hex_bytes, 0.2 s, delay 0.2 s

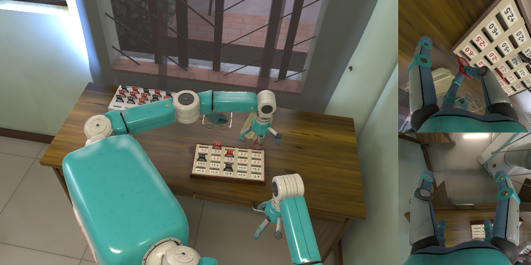R 239 1016 519, 0 100 0, -53 0 85, 126, tips 0 -73 123, 72 0 123, 0 72 123, -72 0 123. L 246 1099 935, 0 100 0, -12 0 -99, 0, tips 0 6 123, 75 0 122, 0 -6 123, -75 0 122. Base. Camera 1197, 0 75 67, 100 0 0

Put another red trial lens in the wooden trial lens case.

8008008008008008000008008008008008008008008008008008008007FC80F83E800800800FFF800800800800800800800800800800800800800800800
